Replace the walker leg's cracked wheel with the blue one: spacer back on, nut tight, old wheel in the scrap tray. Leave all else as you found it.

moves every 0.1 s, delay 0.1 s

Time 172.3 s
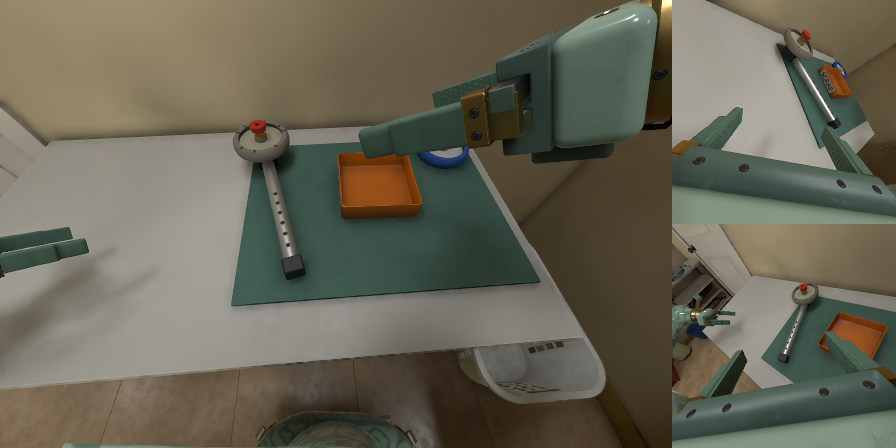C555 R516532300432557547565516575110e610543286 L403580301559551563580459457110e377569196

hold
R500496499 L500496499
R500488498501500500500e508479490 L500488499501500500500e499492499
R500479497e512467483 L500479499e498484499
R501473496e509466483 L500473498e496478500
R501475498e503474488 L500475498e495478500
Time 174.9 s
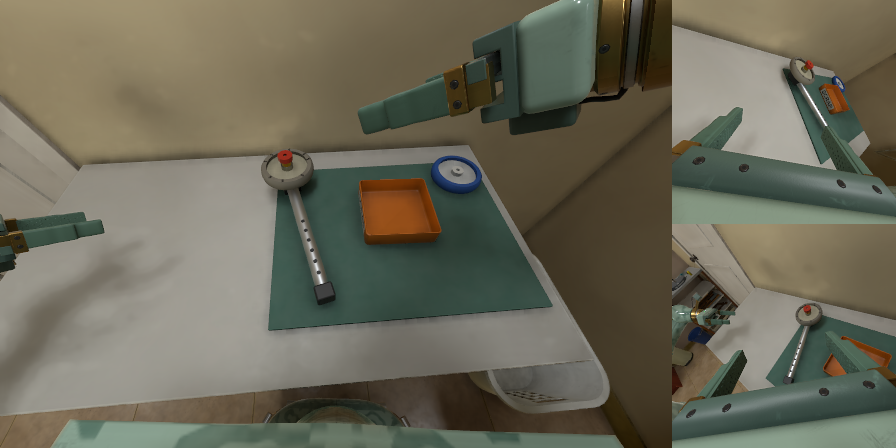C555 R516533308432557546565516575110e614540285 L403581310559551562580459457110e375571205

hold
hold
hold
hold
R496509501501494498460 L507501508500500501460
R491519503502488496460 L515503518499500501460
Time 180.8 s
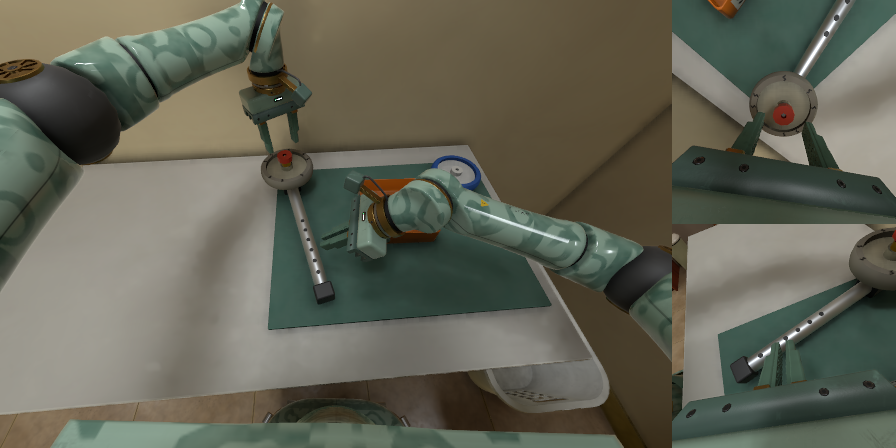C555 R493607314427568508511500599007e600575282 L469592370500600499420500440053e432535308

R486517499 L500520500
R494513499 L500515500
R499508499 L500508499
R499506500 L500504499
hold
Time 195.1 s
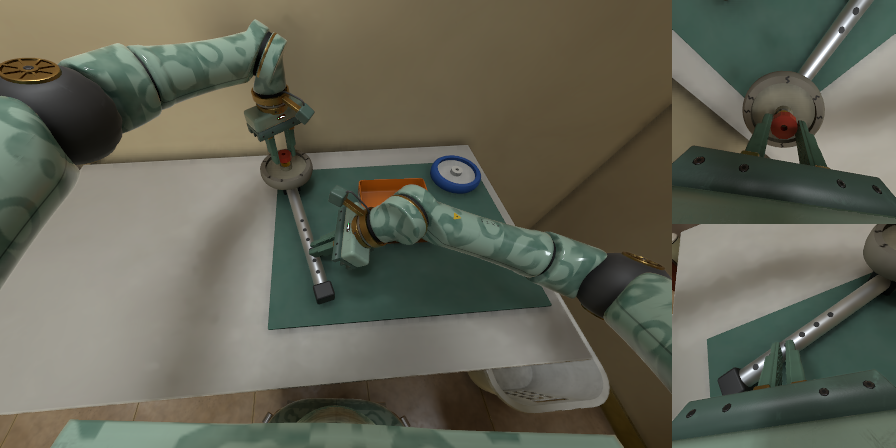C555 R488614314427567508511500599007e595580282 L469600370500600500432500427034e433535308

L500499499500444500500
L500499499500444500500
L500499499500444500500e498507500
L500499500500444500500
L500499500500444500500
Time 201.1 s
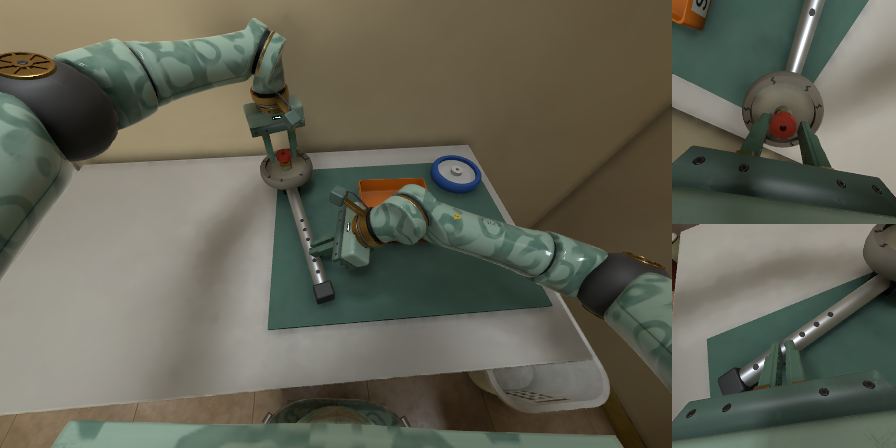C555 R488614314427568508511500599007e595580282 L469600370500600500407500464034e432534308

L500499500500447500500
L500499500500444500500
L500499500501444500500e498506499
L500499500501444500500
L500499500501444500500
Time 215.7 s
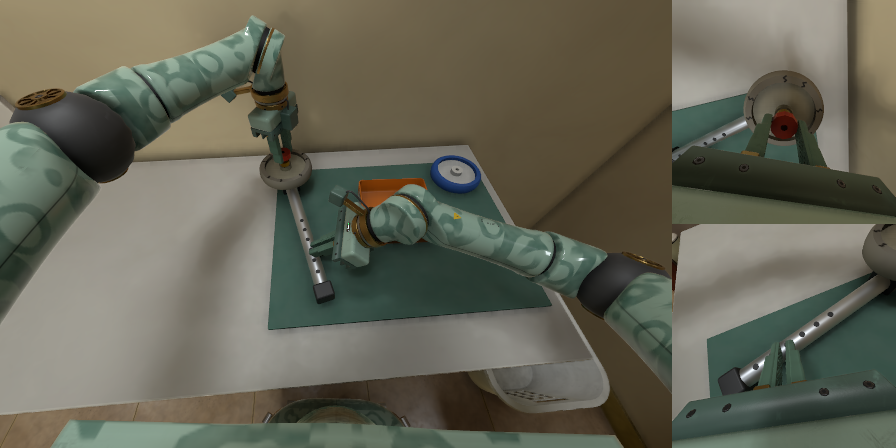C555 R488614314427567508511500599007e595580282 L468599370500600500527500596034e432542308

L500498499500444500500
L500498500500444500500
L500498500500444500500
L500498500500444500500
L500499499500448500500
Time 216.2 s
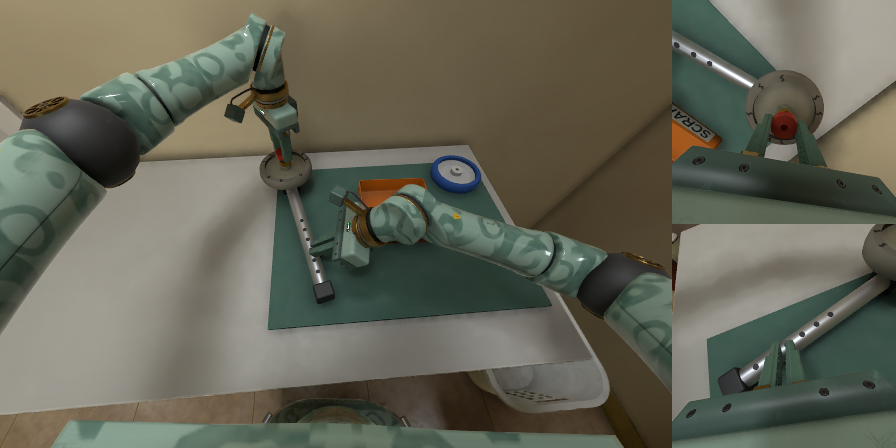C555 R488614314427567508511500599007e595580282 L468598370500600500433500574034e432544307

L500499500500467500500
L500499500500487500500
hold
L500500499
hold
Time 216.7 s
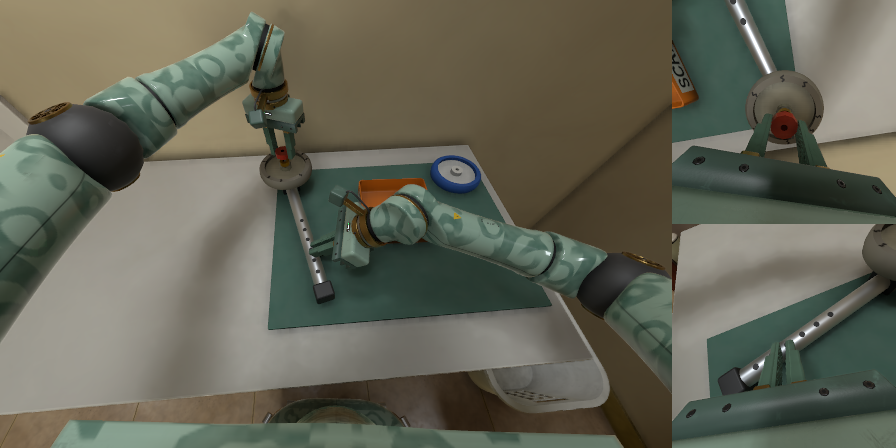C555 R488614314427567508511500599007e595580282 L468598370500600500405501532034e433545307

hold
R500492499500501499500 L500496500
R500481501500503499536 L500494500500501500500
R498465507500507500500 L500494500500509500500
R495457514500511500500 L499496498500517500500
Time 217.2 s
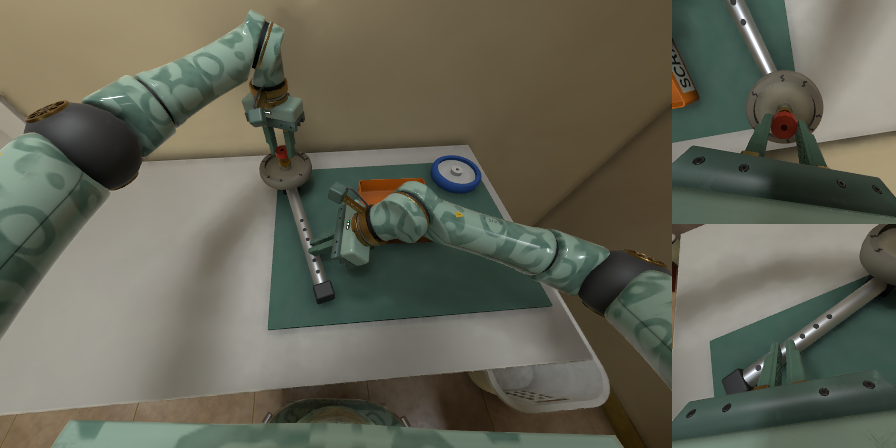C555 R488611314427568509513500599021e595579282 L468597370500600500406501533034e432544307

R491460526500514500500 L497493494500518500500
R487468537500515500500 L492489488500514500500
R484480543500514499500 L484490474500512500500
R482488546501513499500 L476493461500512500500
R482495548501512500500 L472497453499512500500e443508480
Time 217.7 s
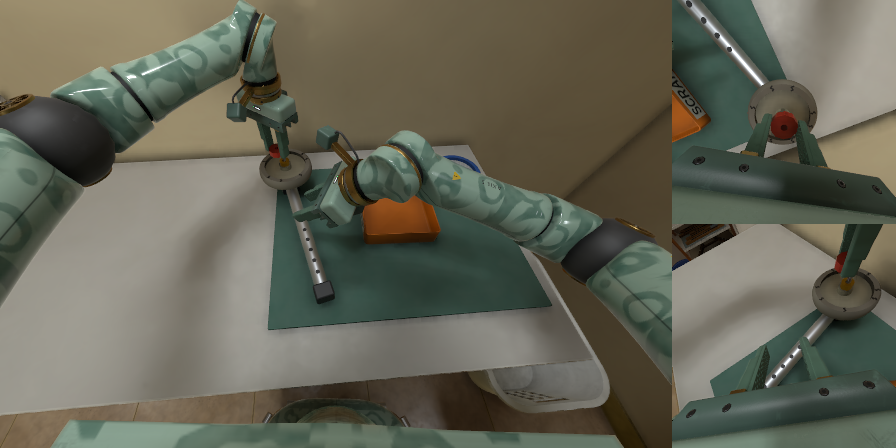C555 R483594329432569525535501594043e587572291 L465593365500600500418500557035e423542306

R482498549501511500500 L472501451499512500500
R483500549500510500500 L473509453499515500500
R482500549501509500500 L474518456498517500500
R483500548501509500500 L478530463498518500500
R484500546501509500500 L483541471499518500500
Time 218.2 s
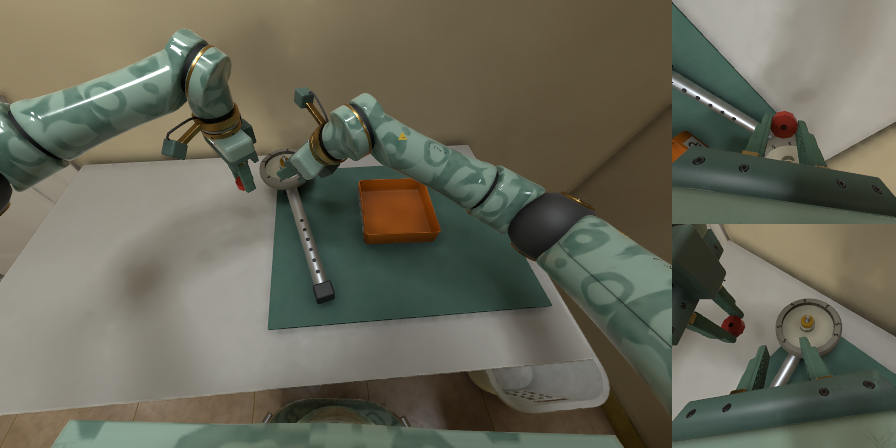C555 R474592355438569537552501585043e569568298 L451596341500600501435499576033e397547294

R488501536501510499500 L490548481499517500500
R493502523501509499500 L494549489500515500500
R497500511501506500500 L498541495500510500500
R500500504 L499530498
L501518499
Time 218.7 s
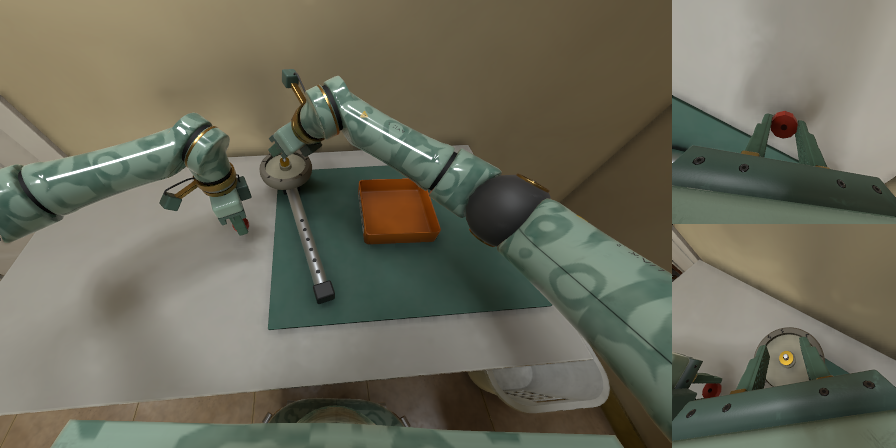C555 R468593370444569546564500577043e555563300 L446619332500600500458500591033e391557287

L500510499501501500515
L500504500
L500501500500500500500
hold
hold
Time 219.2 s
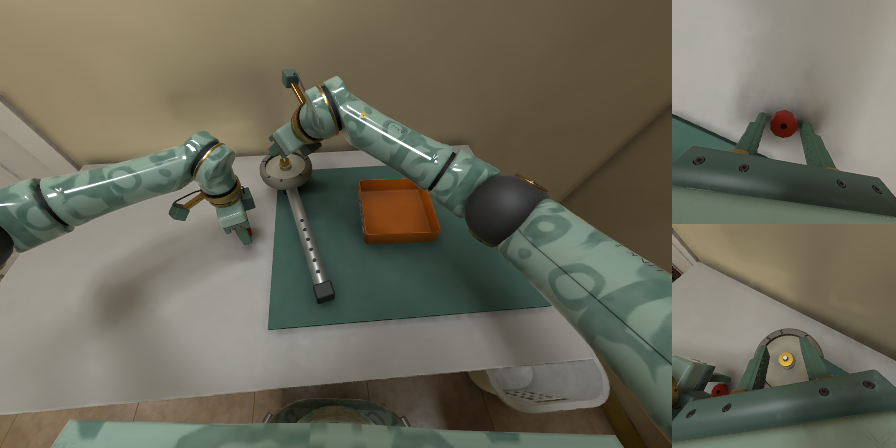C555 R468593371444569547564500577043e555563300 L446625333500600500459500591048e392560286

hold
R499508498 L500487499
R499516497 L500473499
R499520496 L499458497
R499517497 L500452494
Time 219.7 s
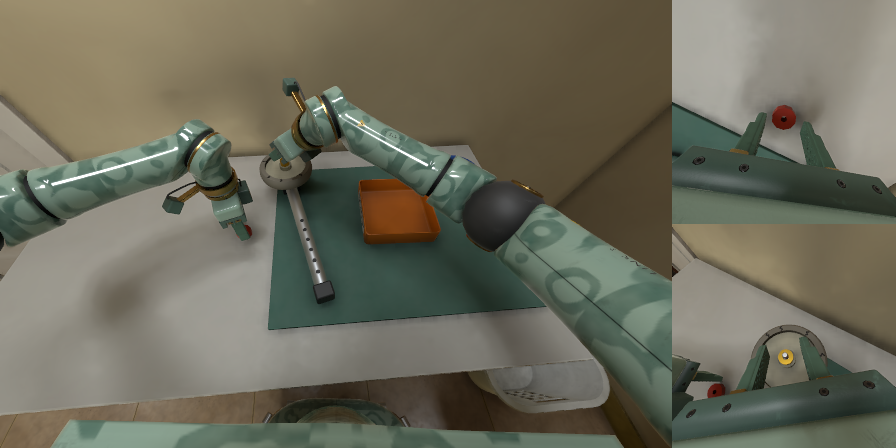C555 R468597370444569547564500576043e554565300 L446617332500600500459500591048e391558286

R499512498 L499460489
R500506499 L499474486
L499487489
R500500500
hold
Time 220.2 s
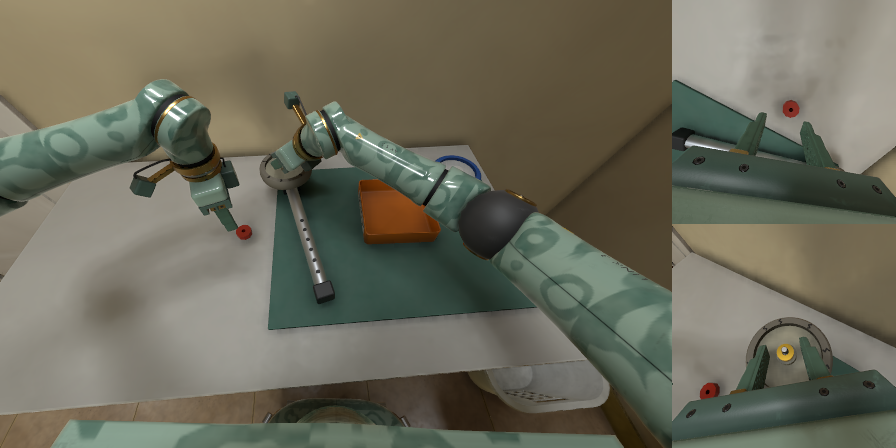C555 R468602370444569547564500576043e554568298 L446603328500600500459500591048e387550286

R500499500500500500467
hold
hold
hold
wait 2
R500493499 L500497500502505501500
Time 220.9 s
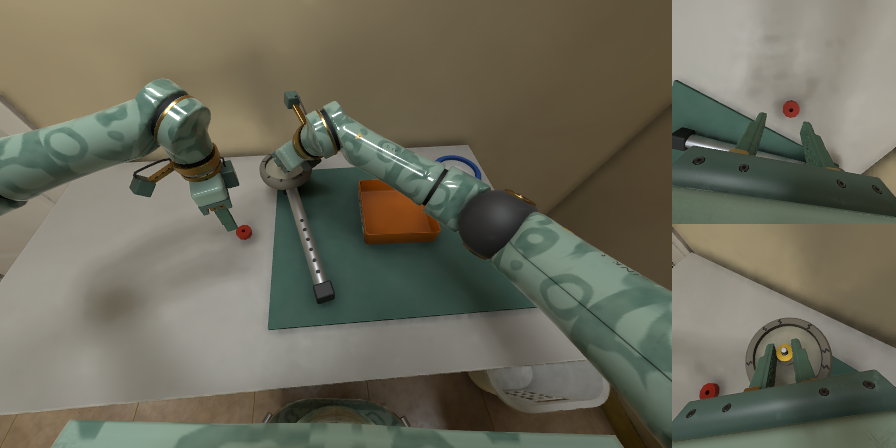C555 R468602370445569547564500576021e554568298 L446603328500600500459500591048e387550286

R500487499 L500494501504511503500
R500481499 L500492501505515504500
R502479498500499500500 L500493502506517504500
R511481488500494500500 L500494504506518505500
R522485476500488500500 L501495505506518505500
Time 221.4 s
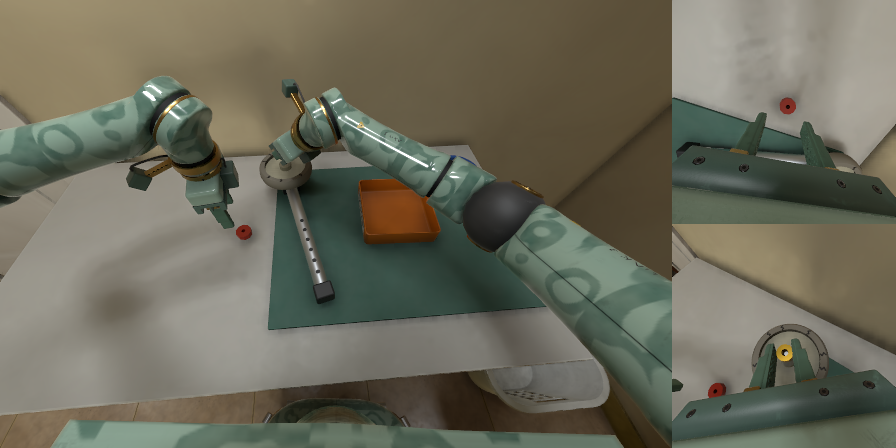C555 R468595370444569546564500577021e555565300 L446600328496600507478492597048e387547286

R532491467500487500500 L503494506507518505500
R537496462499488500500 L503494506507519505500
R539504459499487500500 L503495507506519505500
R539511460499485500500 L503495508506518505500
R534525464499483500500 L504495510507518505500
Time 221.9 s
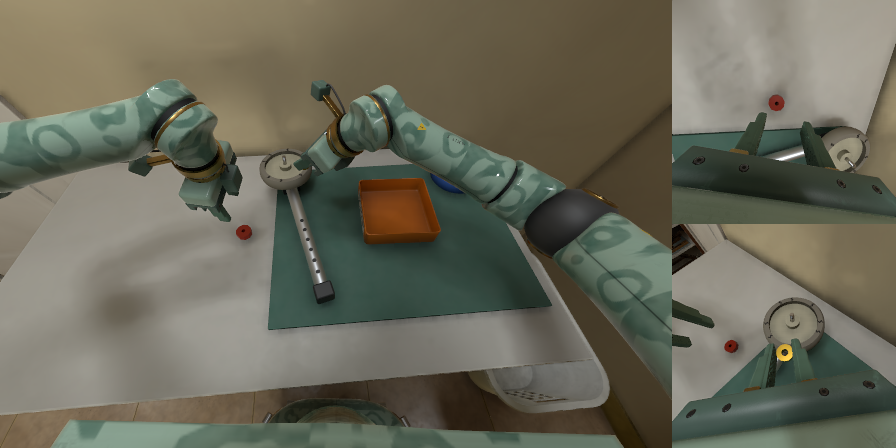C555 R484592353436569535547499588021e579567297 L447598332491597521512481597048e388544287

R527537470499482500500 L505496510506518505500
R518548478499483500500 L506496511506518504500
R511551486500486500500 L506496512506518504500
R505544492500491500500 L506497513507519505500
R502533496500495500500 L507497513507519505500
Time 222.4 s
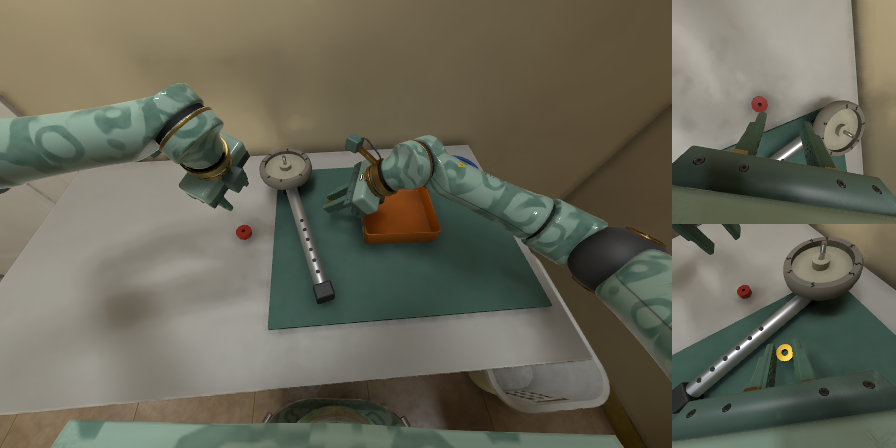C555 R496611340429569515520500598021e592575287 L449596338492594534545473585048e388541288

R501520498 L508497514507518505500e502495502
R500511499500500500515e496507496 L508497515506518504500
R500504500e497505498 L509497515506518504500
L510498516507518505500
L510498518507519505500
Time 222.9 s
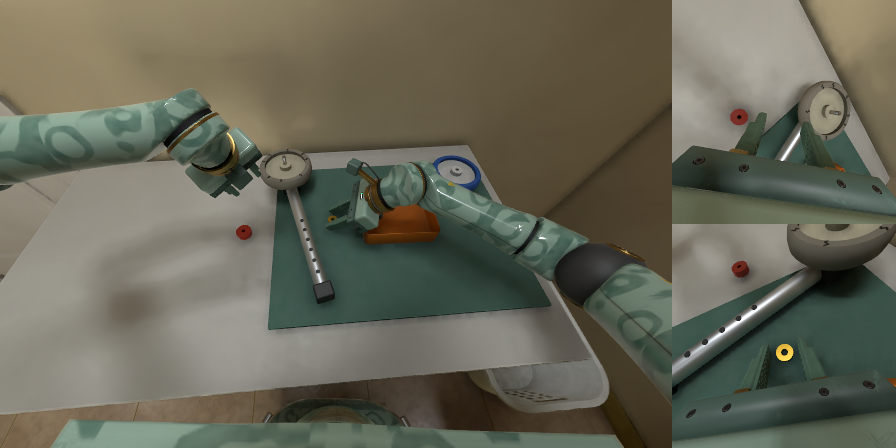C555 R496622339428569512516500599036e590580285 L453595345497588547572470562048e390540290

L511498519507519505500
L512499519506518504500
L513499520506518504500
L512498520507518504500
L511498518507518505500
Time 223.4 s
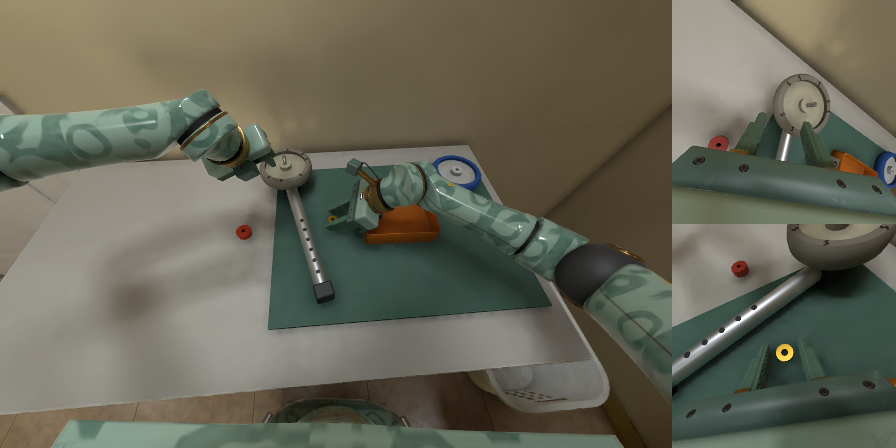C555 R496621339428569512516500599036e590580285 L459594356507583556591472531048e392541292

L511499516507519505500
L511499515507519504500
L509498514507518504500
L508498512506518504500e501498501
L508499510506518505500
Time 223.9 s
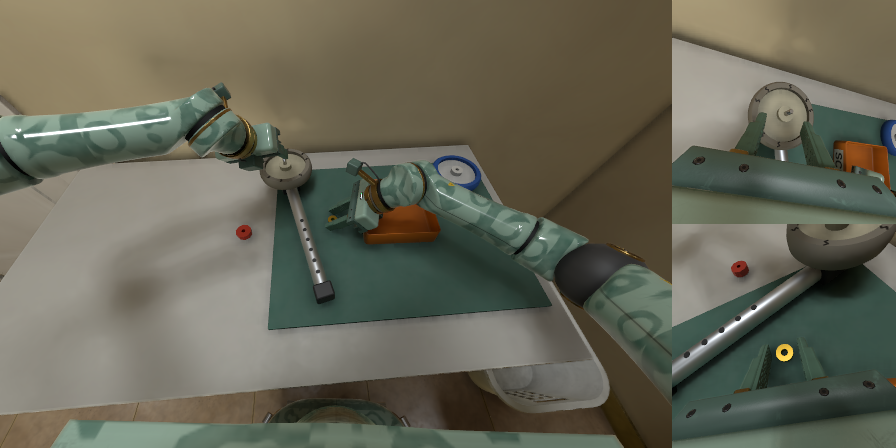C555 R496621339428569512516500599036e590580285 L465594365519577561598478496048e394542293

L507499509507518505500
L506499507507518504500
L505499505506519504500
L505499504506519505500
L504499503507518505500
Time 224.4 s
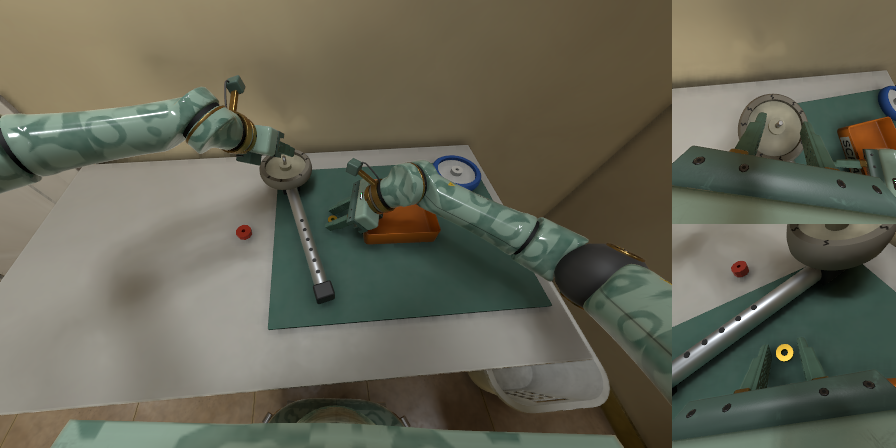C555 R496621339428569512516500599036e590580285 L468594369533572560592489462048e394542293

L503499501506516504500
L501499500505513503500
L501499500503508502500
hold
hold
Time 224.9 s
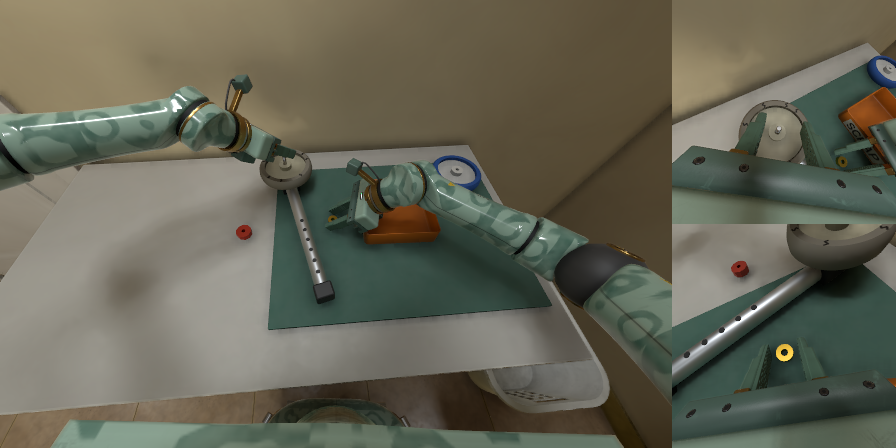C555 R496621339428569512516500599036e590580285 L470593370543569557580500440048e393541292

hold
R501488500500502499500 L500510501
R502476502500505499513 L499520502e504508502
R509468506500511499500 L499525502e505510502
R518466510499516499500 L500522502
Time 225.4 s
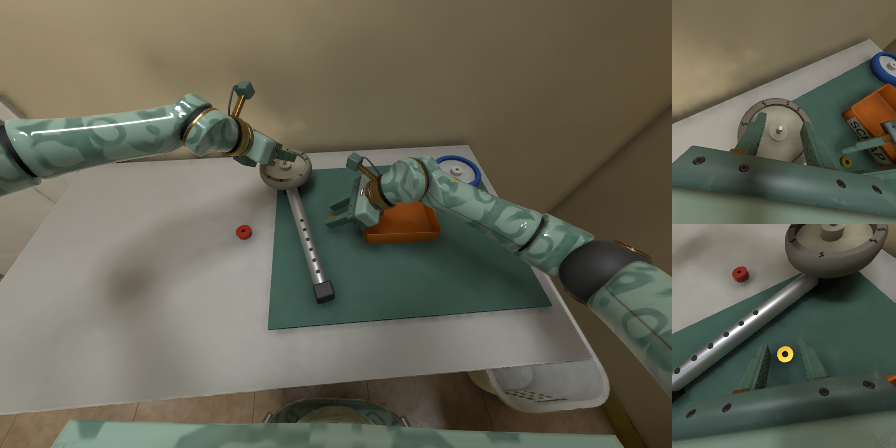C555 R497617340429569514519500598050e591578286 L469598371543570557580500439048e393543292

R531470516499518499500 L500516500
R540478520499518499500 L500508500500500500468
R547487523499518499500
R551495523498517499500
R553499524499516499500 L500500499
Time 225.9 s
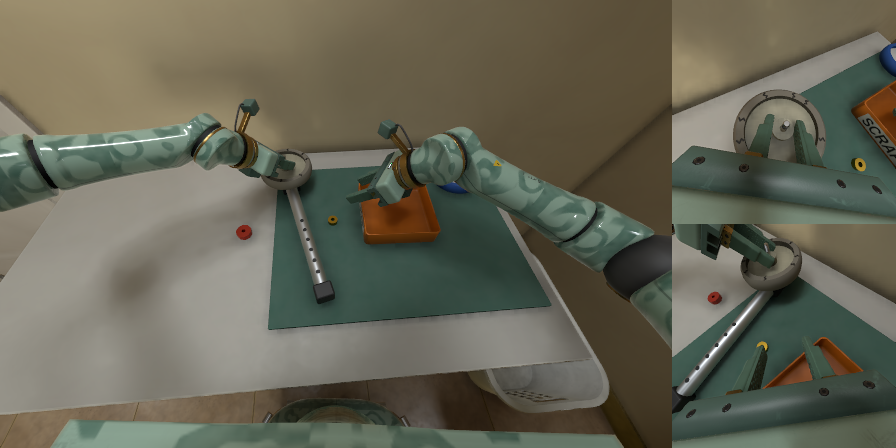C555 R513604348438571533548501588049e602572283 L469605372543570557579500439028e395547293

R553500524499516498500
R552500524499516498500
R552499525499517498500
R553499524499517499500
R553499524499516499500
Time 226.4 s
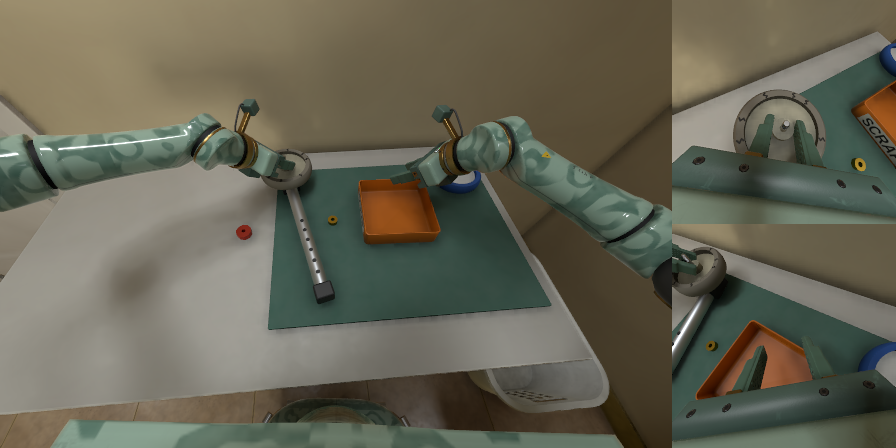C555 R541604361452574548572502570049e611568278 L469605372543570557579500439028e395547293

R554500523499515498500
R552501523500513498500
R552502522500514498500
R549504521499515499500
R536506515499515499500
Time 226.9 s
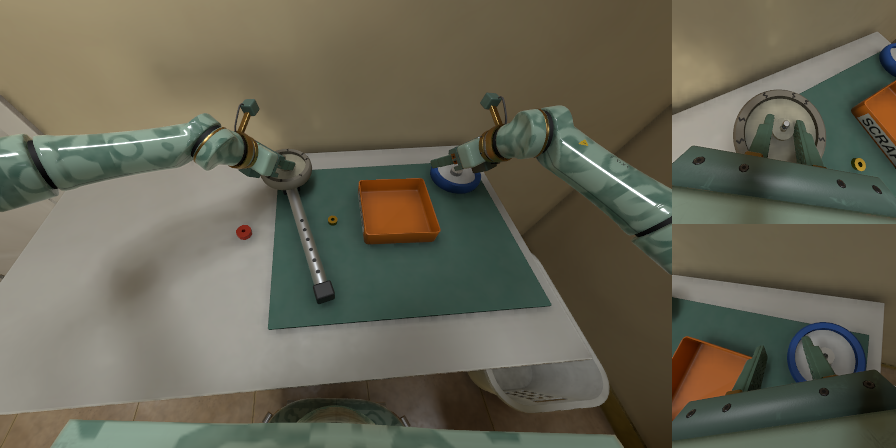C555 R568605374468575557588501548049e614565276 L469605372543570557579500439028e395547293

R521507509500513498500
R509505504500508498500
hold
hold
R499499499
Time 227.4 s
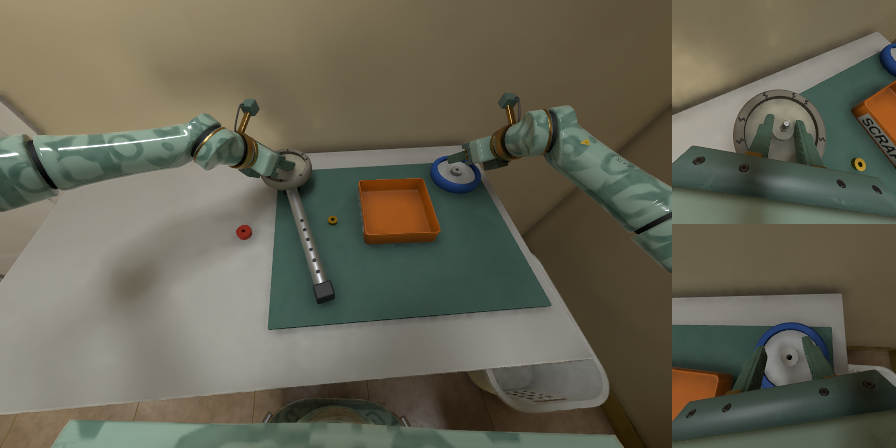C555 R579608379480576561595500532049e613565277 L469605372543570557579500439028e395547293

R500500499 L500498499
R501508499 L500491499
R502516498 L500482500
R502520498 L500474500
R501518498 L500471500
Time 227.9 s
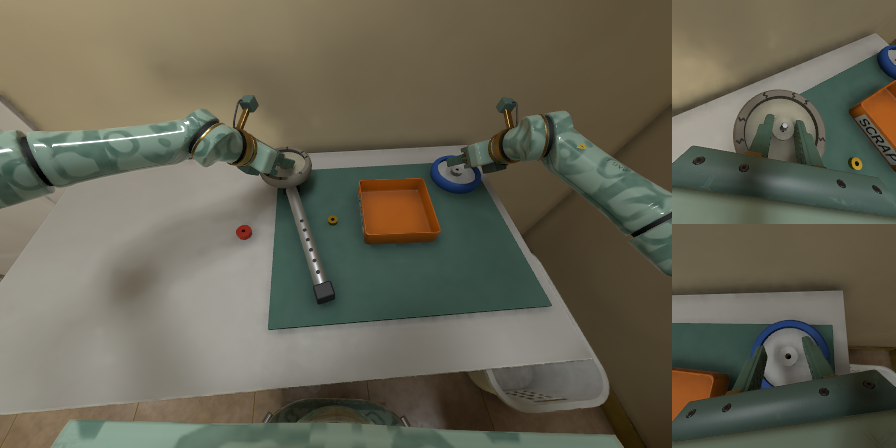C555 R579611378480577561595500532049e613567276 L469602371543570557579500439028e394545293

R500512499 L500470500
R500506499500500500467 L502471499
L516477493500504500500
R500500499 L532484487500507500500e511490509
L543491483500506500500e518493513
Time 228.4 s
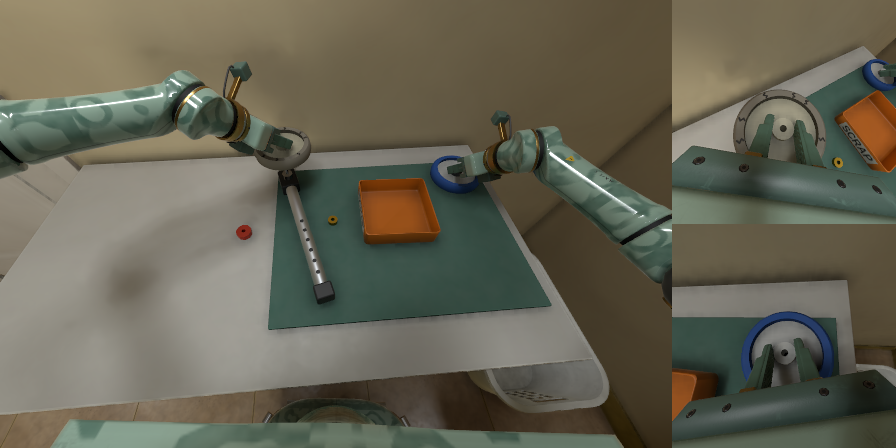C555 R580617378480577561595500532028e612569276 L472588371544570556578500438028e394539293

L547495481500505500500e522497514
L549497480500505499500e526500515
L550499479500505499500
L550499479500506500500
L549499480500506500500
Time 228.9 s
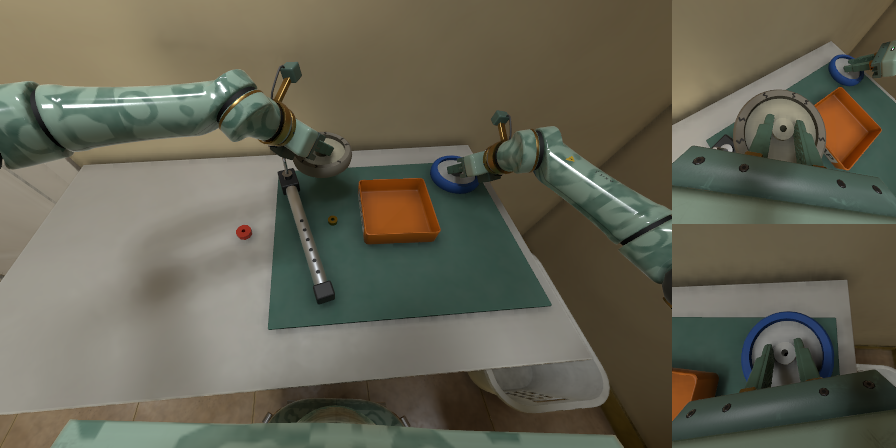C555 R580617378480576561595500532028e612569276 L496586361550570551572500430028e405537300

L549499480500506500500
R500500500 L548501480500505500500e535501511
L548505479501506500500e536503509
L547511480501506499500e536508507
L540521483500507499500
